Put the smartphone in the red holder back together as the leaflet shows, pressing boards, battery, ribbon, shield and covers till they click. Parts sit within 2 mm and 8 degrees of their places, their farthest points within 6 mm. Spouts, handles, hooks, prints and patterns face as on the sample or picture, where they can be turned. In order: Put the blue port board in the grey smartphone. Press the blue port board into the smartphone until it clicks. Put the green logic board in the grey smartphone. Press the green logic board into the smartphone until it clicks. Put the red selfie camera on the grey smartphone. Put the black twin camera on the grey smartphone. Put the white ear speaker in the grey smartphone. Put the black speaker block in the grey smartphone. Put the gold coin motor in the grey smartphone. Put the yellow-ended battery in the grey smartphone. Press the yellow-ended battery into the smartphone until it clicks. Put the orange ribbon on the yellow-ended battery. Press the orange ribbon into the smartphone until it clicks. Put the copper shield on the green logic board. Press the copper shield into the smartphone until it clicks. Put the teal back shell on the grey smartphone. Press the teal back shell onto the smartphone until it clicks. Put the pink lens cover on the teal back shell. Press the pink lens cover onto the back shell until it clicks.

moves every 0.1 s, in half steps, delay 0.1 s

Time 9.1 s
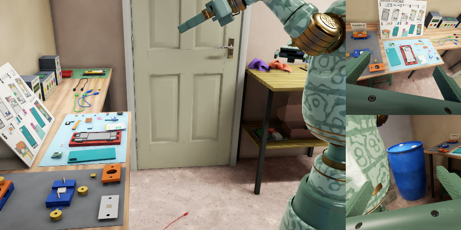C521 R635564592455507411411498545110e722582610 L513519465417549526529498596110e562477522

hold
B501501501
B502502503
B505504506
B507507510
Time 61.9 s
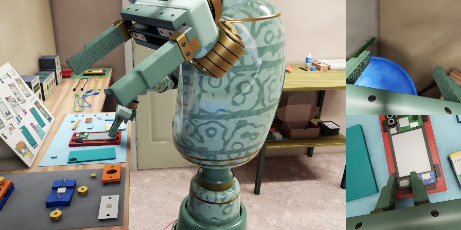C521 R447623513451587494489500599025e505586581 L484519328428549451443498582110e469477401

R500506500500500500510
R500500500500500500505
hold
hold
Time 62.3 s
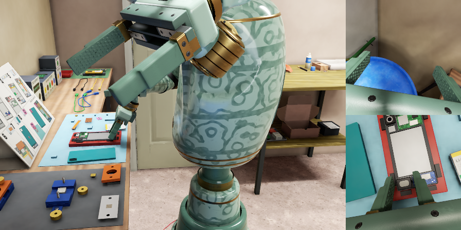C521 R447624513451587494489500599030e505586581 L484519328428549451443498582110e469477401

R500500500
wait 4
R500490500
R498482504
R485480521500502500500
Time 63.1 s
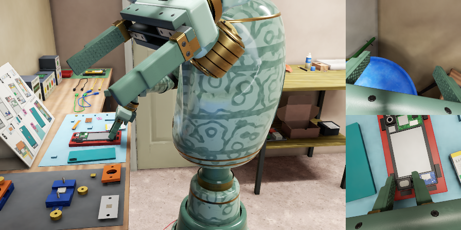C521 R446623513451587494489500599030e505586581 L484519328428549451443498582110e469477401

R467484542500506500500
R450490561500508500500
R439492572500508500500
R434494580500508500500
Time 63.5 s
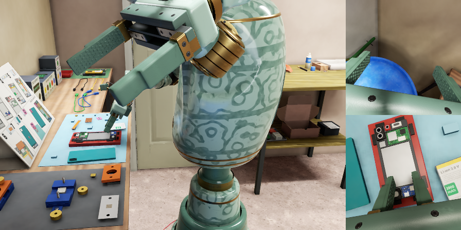C521 R440620521451587496492500600030e503582586 L484519328428549451443498582110e469477401

R434496580500508500500
R434498580500510500500
R435500578500510500500
R435502578500510502500
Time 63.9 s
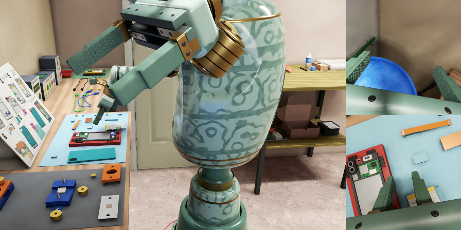C521 R426620538451587499499500600030e502574593 L484519328428549451443498582110e469477401

R435504578500510502491e494488506
R437506578502510500500
R437508578502508500500
R435508578500508502500
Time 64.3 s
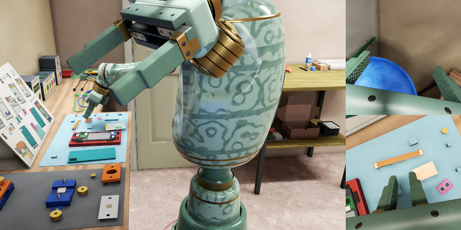C521 R412621554451587503506500600021e499571594 L484518328428549451443498582110e469477401

R437510578500510502500
R443512572500510500500
R448514563502508500500
R459514547
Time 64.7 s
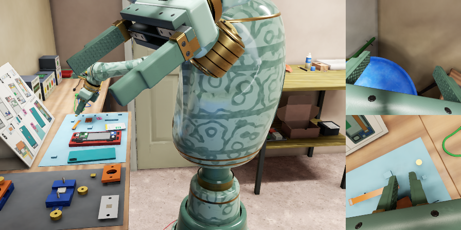C521 R398623573451587506513501599021e493568592 L484519328428549451443498582110e469477401

R472512532500504502500
R487506517
hold
hold
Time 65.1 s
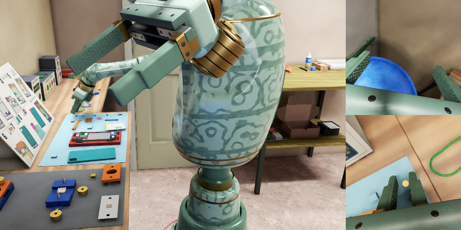C521 R392626579451587507515501599021e490568590 L484519328428549451443498582110e469477401

hold
R500500500
hold
R502506500
R502516500
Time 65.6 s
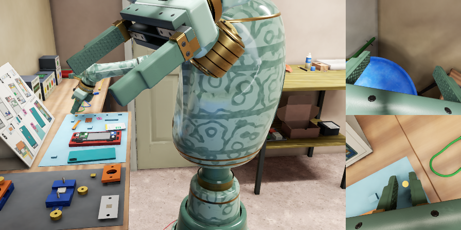C521 R392626579451587507515501599021e490568590 L484519328428549451443498582110e469477401

R502520500
R502512500
R502504500
hold
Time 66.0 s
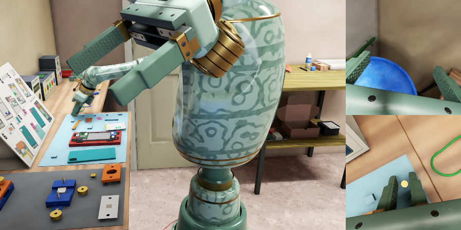C521 R393629579451587507515500599021e490569589 L484519328428549451443498582110e469477401

R500500500500500500488
hold
hold
R502498500500500500497
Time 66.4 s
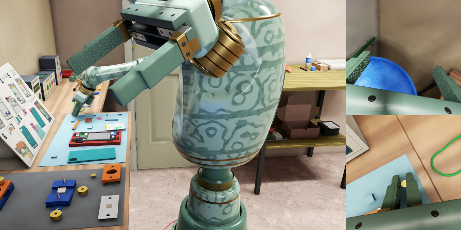C521 R393629579451587507515500599011e490569589 L484519328428549451443498582110e469477401

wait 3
R500492500
R502484496
R510478477500498500500
R521478451502494500500
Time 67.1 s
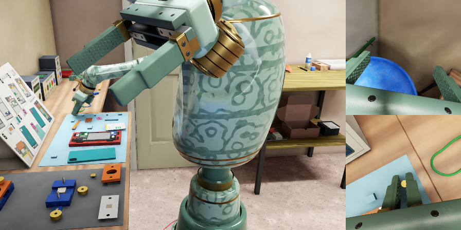C521 R393627578451587507515500599011e491569590 L484519328428549451443498582110e469477401

R531480426502492500500
R536482412500490500500
R539484406498488498500
R539488404500488498500
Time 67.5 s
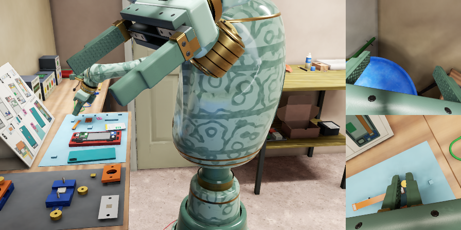C521 R398623564450586505510500599011e493570590 L484519328428549451443498582110e469477401

R539490402500490500500
R541492403500490500500
R541492405500488498500e496524470
R541496403498488498500
